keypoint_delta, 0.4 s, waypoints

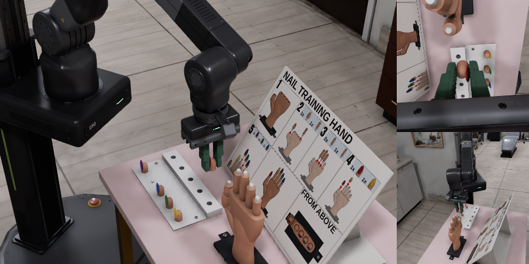R 30 830 1010, 4 100 3, -88 4 -46, 17. Camera 1018, 0 60 80, 100 0 0

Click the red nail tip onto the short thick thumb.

R534489464485501492515500507
